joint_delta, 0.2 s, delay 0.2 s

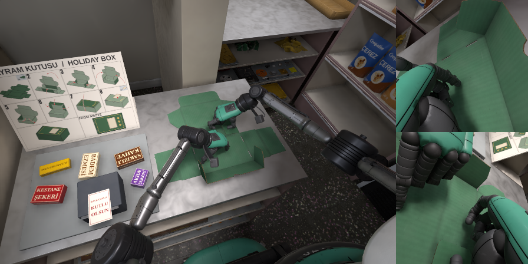R joints 60 15 -50 43 86 -66 -72, 597 -72 8, 2 7 -100, 17 98 7, 32, tips 16 14 107, 16 78 108, 6 44 74, -10 40 66, -21 39 60. L joints 45 24 -54 85 66 -61 -36, 483 -10 13, 1 -3 -100, -25 97 -3, 71, tips 15 14 122, 16 -99 126, 6 -44 75, -10 -40 66, -22 -40 60. Torso joints 283. Base. Camera 148 205 696, 54 -21 -81, -29 -95 5

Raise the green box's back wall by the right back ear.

R513570500553536459506499t499501500i500501500m500500500l500500500 L488498499484506515481485t501492502i501507501m499500499r500500500l500500500 B500500500
